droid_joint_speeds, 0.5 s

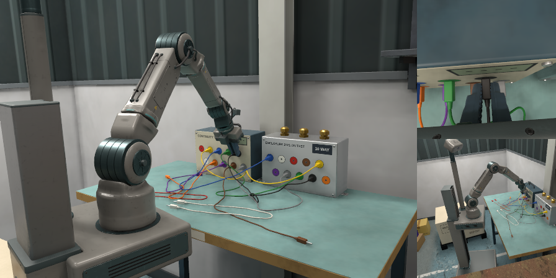R joints -21 37 2 95 -17 20 25, 672 230 127, 49 11 -87, 21 -98 -1, 11. Torso joints 572. Base. Camera -335 -818 450, 63 76 -18, 77 -64 -4

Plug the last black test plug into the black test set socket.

[0.01, 0.01, 0.01, -0.01, 0.00, 0.01, -0.01, 0.77, 0.000, -0.001, 0.000, 0.000]
